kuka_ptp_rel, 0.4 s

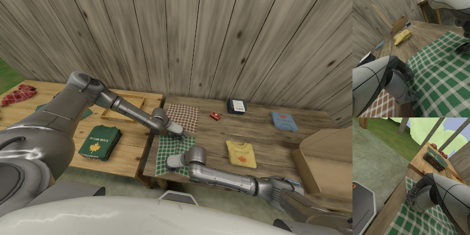R joints 22 28 -76 122 30 -60 -3, 311 56 16, -1 1 -100, 0 100 1, 0, tips 19 53 130, 26 61 135, 6 57 134, -11 54 132. L joints 70 42 -113 104 67 -11 -5, 509 63 16, 0 -1 -100, 0 100 -1, 40, tips 14 -24 133, 25 -80 135, 7 -80 135, -11 -78 131. Torso joints 841. Base. Head 9 52. Camera 129 12 733, 61 9 -79, 15 -99 0

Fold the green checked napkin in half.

L: PTP_REL {A1 0.08, A2 -0.11, A3 -0.23, A4 -0.22, A5 0.34, A6 0.26, A7 -0.28}
L: GRIP(17.3)
L: SET_thumb({thumb_x 1.1, thumb_y -4.9, thumb_z -0.5})
L: SET_index({index_x -0.1, index_y 4.2, index_z -0.3})
L: SET_middle({middle_x 0.0, middle_y 4.1, middle_z 0.1})
L: SET_ring({ring_x 0.0, ring_y 2.3, ring_z 0.0})
